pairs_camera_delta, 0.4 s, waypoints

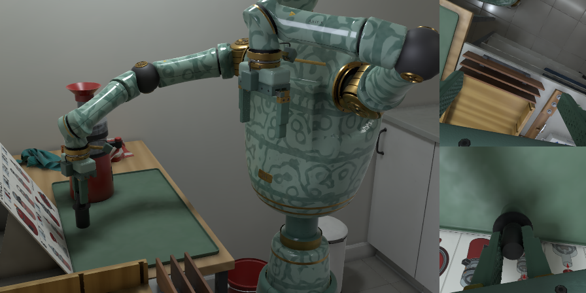R -386 141 1513, -1 94 34, 67 26 -69, 22. L 87 -47 1117, -1 94 35, 55 29 -78, 110. Base. Camera 775, 1 -94 -35

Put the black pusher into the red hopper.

R: position x=-2 y=-141 z=-15 rotation rx=+0.0 ry=+0.1 rz=+0.0 grip=-10 | L: position x=+0 y=+0 z=+0 | base forward=+0 left=+0 turn_left=+0.0
